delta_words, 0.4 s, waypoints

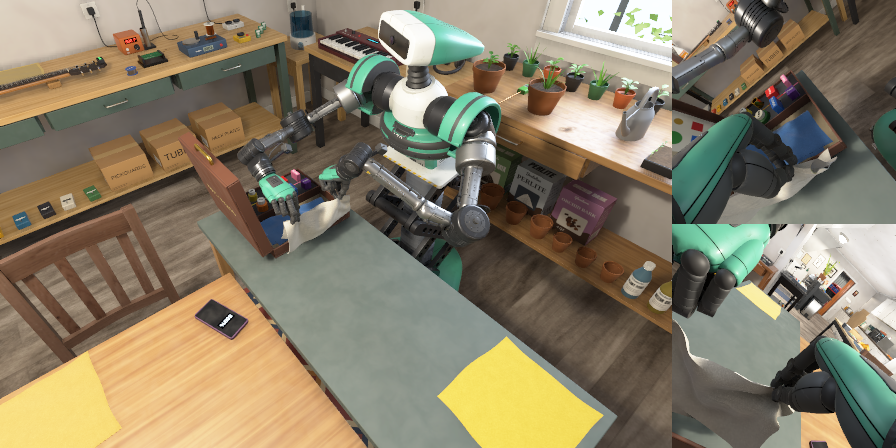R -151 775 861, 21 94 -27, 59 -34 -73, 0, tips 15 41 126, 23 52 126, 5 51 126, -10 42 56, -22 42 51. L -21 776 961, 0 100 1, 62 1 -79, 0, tips 14 -41 123, 23 -52 126, 6 -51 125, -10 -43 56, -22 -42 51. Base. Camera 1717, -3 68 73, 100 4 0

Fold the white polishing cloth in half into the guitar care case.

R right 16 down 9 near 17 tipnear 2 tipright 2t503530487i497485494m499485492r500500500l501499501 L right 15 down 9 near 18 tipaway 0t505478490i497514494m499511494r500500500l500500500 B500500500
